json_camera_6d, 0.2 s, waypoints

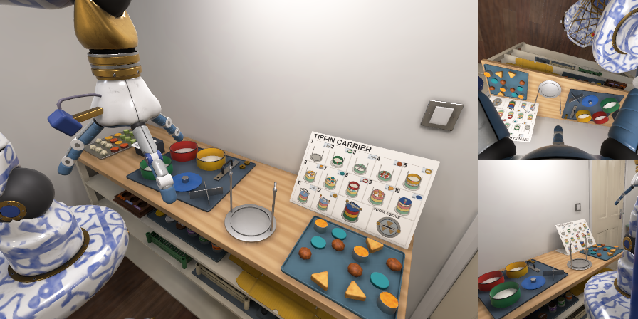R -159 18 392, 0 87 50, -63 -38 67, 142, tips 0 -109 127, 95 55 129, -95 55 129. Base. Camera 648, 0 -87 -50
{"arm": {"position": [-0.159, 0.018, 0.392], "rotation": [-0.777, 0.312, -0.547, -0.630, -0.385, 0.675], "gripper": 0.142, "thumb": [0.000, -0.109, 0.127], "index": [0.095, 0.055, 0.129], "middle": [-0.095, 0.055, 0.129]}, "base": [0.000, 0.000, 0.000]}

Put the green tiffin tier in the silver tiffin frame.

{"arm": {"position": [-0.169, -0.003, 0.411], "rotation": [-0.766, 0.318, -0.559, -0.643, -0.379, 0.665], "gripper": 0.142, "thumb": [0.000, -0.097, 0.137], "index": [0.084, 0.049, 0.137], "middle": [-0.084, 0.049, 0.137]}, "base": [0.000, 0.000, 0.000]}
